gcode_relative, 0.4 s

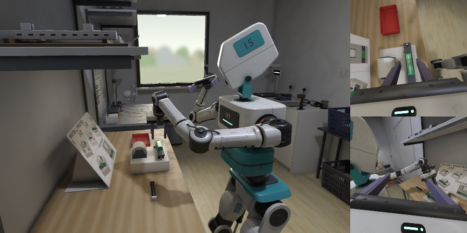R 208 -231 406, 56 82 -12, 77 -56 -31, 128. L 460 -174 160, -3 -45 -89, -100 6 0, 55. Base. Camera 629 961 580, -22 -94 -26, -97 23 -1

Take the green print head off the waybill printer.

T2 G91 G1 X0.7 Y-1.2 Z-1.4 A0.1 B0.3 C-0.1 S54.8
